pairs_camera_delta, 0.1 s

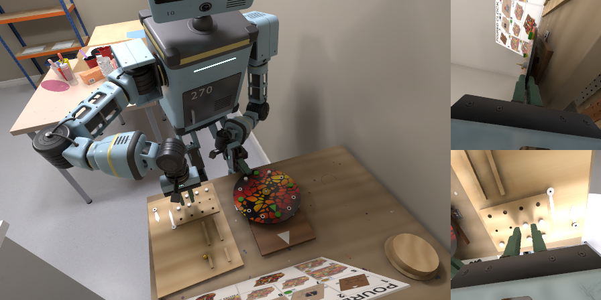R -125 163 761, 8 72 69, -95 27 -17, 22. L 83 83 848, 44 59 -67, 7 72 69, 6. Base. Camera 685, -8 -72 -69

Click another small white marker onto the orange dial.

R: position x=+1 y=+3 z=+3 rotation rx=+0.0 ry=+0.0 rz=+0.1 | L: position x=+0 y=+1 z=+1 rotation rx=+0.2 ry=-0.3 rz=+0.3 grip=-6 | base forward=+0 left=+0 turn_left=+0.0
